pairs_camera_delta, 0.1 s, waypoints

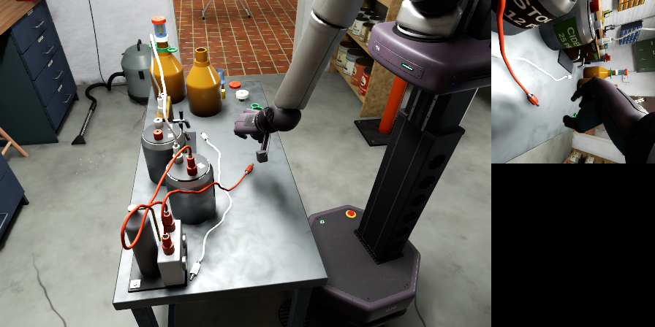R 20 -76 1007, 20 26 95, -93 -26 26, 21, tips 15 22 124, 15 72 125, 7 43 74, -10 40 66, -22 39 59. Base. Camera 726, 0 -76 -65

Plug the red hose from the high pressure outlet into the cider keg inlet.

position x=+1 y=+1 z=+5 rotation rx=-0.4 ry=+3.1 rz=+1.0 grip=+1 thumb thumb_x=+0 thumb_y=-1 thumb_z=+0 index index_x=+0 index_y=+0 index_z=+0 middle middle_x=+0 middle_y=+0 middle_z=+0 ring ring_x=+0 ring_y=+0 ring_z=+0 little little_x=+1 little_y=+0 little_z=-1 | base forward=-1 left=+1 turn_left=+0.0
